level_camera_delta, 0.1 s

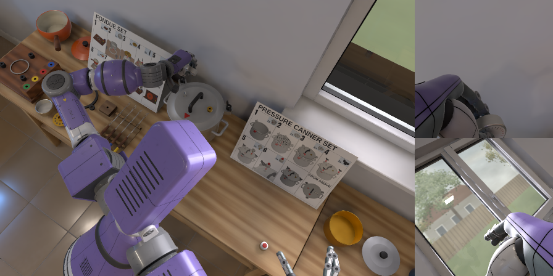R 275 823 101, -4 7 100, 96 -27 6, 96, tips 15 -12 123, 21 106 124, 4 106 125, -13 107 122. L -18 1004 785, 29 90 31, -50 42 -75, 13, tips 15 -33 123, 23 -61 125, 6 -61 124, -10 -43 56. Base. Camera 1335, 4 90 44, 100 -5 0

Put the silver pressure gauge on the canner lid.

R500500500 L550519465481501514487t502483494i499509497m500509496r500500500 B500500500
